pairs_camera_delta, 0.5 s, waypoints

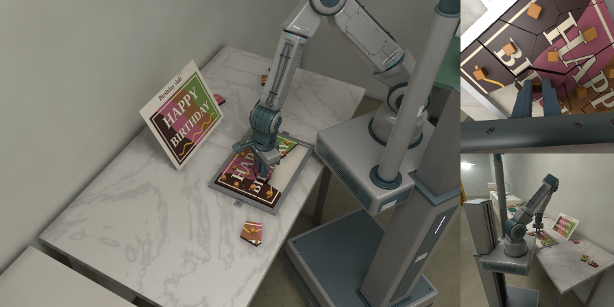R 100 56 1431, 0 68 73, -49 -64 59, 12. Base. Camera 1124, 0 -68 -73

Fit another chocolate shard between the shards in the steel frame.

position x=+0 y=+5 z=+5 rotation rx=+0.0 ry=-0.2 rz=+0.0 grip=+7 | base forward=+0 left=+0 turn_left=+0.1
